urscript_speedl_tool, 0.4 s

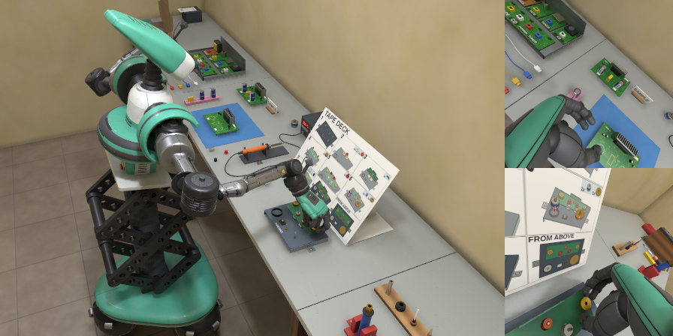R 219 1046 1098, -2 100 0, 83 1 -56, 27, tips 10 25 123, 23 68 125, 6 66 124, -10 41 58, -22 41 53. L -228 897 1925, 59 61 -53, -21 -51 -83, 32, tips 15 -24 124, 24 -70 125, 6 -70 125, -10 -40 66, -21 -39 60. Base. Camera 1096, 1 60 80, 100 -2 0

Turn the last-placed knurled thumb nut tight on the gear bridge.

speedl(in_tool([-0.001, 0.000, 0.003, 0.00, -0.02, -1.75]), a=5) # right
rq_move(180) # right
set_thumb([0.007, -0.001, 0.000]) # right
set_index([0.000, 0.000, 0.000]) # right
set_middle([0.001, -0.005, 0.002]) # right
set_ring([0.000, -0.002, 0.009]) # right
set_little([0.001, -0.002, 0.011]) # right
speedl(in_tool([0.000, 0.000, 0.000, 0.00, 0.00, 0.00]), a=5) # left
rq_move(171) # left
set_thumb([0.000, 0.000, 0.000]) # left
set_index([0.000, 0.000, 0.000]) # left
set_middle([0.000, 0.000, 0.000]) # left
set_ring([0.000, 0.000, 0.000]) # left
set_little([0.000, 0.000, 0.000]) # left
set_base([0.000, 0.000, 0.000])
